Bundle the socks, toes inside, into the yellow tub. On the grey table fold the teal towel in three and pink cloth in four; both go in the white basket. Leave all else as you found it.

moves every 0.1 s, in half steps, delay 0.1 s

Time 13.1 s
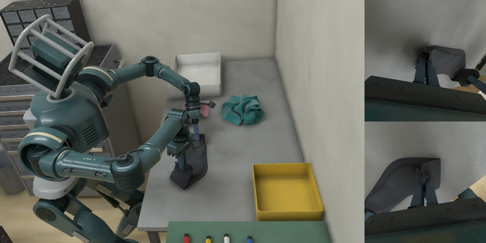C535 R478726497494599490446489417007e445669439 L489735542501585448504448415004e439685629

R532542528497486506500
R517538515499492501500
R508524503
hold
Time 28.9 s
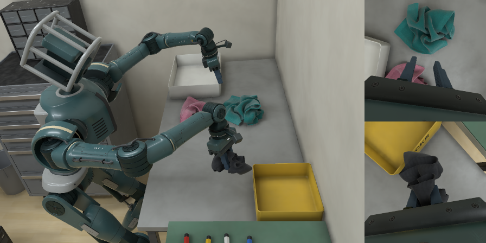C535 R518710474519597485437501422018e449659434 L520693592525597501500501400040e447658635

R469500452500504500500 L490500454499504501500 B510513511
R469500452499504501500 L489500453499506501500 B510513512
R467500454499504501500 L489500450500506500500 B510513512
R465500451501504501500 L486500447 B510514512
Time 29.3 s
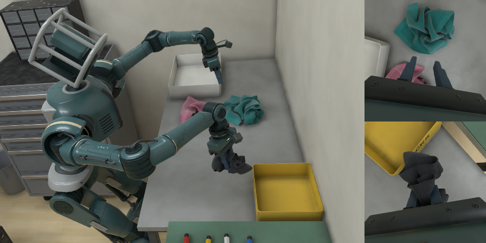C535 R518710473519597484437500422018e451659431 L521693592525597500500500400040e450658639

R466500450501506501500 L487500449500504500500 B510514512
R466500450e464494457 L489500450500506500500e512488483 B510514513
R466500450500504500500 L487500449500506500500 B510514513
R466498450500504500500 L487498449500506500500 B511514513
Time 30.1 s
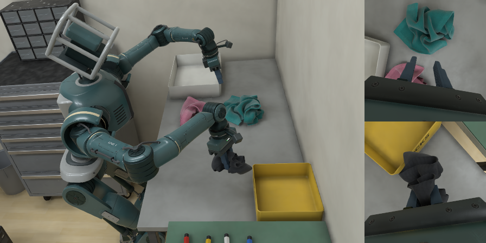C535 R518710474519597485437500422018e453659430 L520693592524597501501500400040e458655648

R470500457500504500500 L489500456 B509512511
R473500460500504500500 L491500456499504499500 B509511510
R474500461500504500500 L490498460499504499500 B508511510
R476500465 L491500464500504500500 B507510509
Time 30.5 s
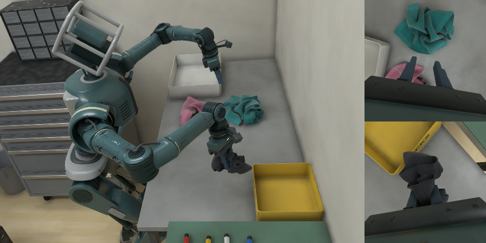C535 R518710473520597485437501422018e453661430 L521693592525597500500500400040e461654651

R478500468500502500500 L491500467500504500500 B507509508
R480500470499502501500 L492500469 B506508507
R482500473499504501500 L495500472500502500500 B506507507
R485500478 L495500477500502500500 B505506506
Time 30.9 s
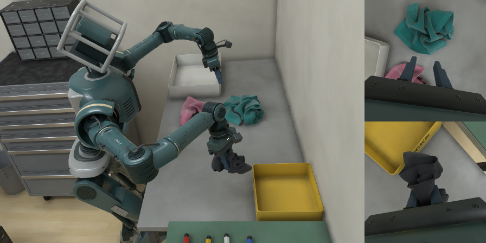C535 R518710473519597484437500422018e453662430 L521693592525597501501500400040e464654653

R488500481 L496498482500502500500 B504506505
R491500484 L496500484 B503505503
R492498491 L496500490500502500500 B502503503
R495500494500502500500 L499500493 B501502502
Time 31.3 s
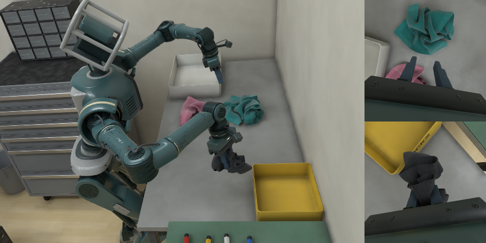C535 R518710474519597484438500422018e452662431 L521693593525597501501500400040e465653654

L499500496
hold
hold
R501500499
hold
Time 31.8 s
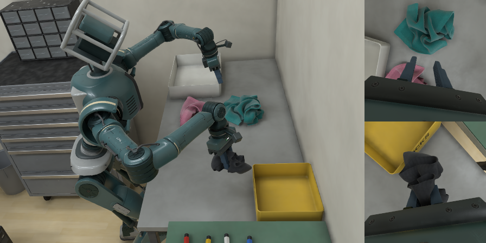C535 R518710474519597484437500422018e452662431 L520693592525597500500500400040e465653654

hold
hold
R516500493500496500500
R537498487500494500500
R560498479499490499500
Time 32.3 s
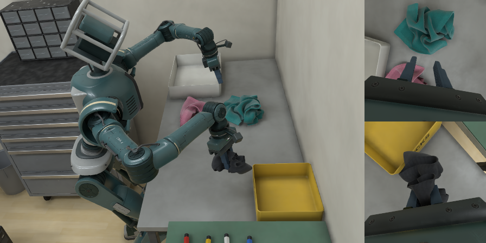C535 R520710473519597485438500421018e454662432 L520693593525597500500500400040e465653655

R574498474497488497500
R583498468499486496500
R587498467500484497500
R590496467499484496500
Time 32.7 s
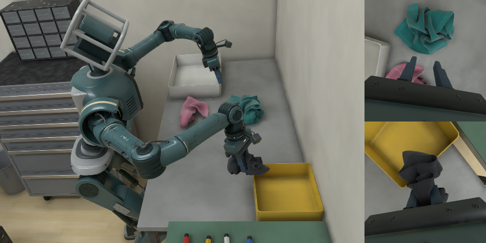C535 R536709467522596486445500417018e460662437 L520693593525597501500500400040e465653655

R593498467497484497500
R592498466497484497500
R586504469499484496500
R561528478499488496500
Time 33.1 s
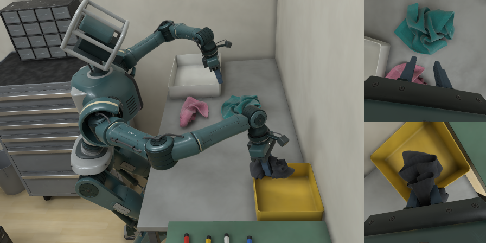C535 R555709461525596487455500411018e470663447 L520693593525597501500500400040e465653655

R536558488
R514580495499498499500
R503586497
R499576499
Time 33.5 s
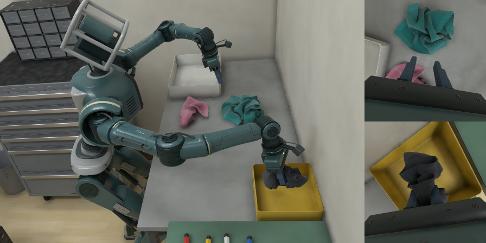C535 R562722458526596488458500409018e473669450 L520693593525597501500500400040e465653655

R499560499
R500544500
R500532500
R500518500
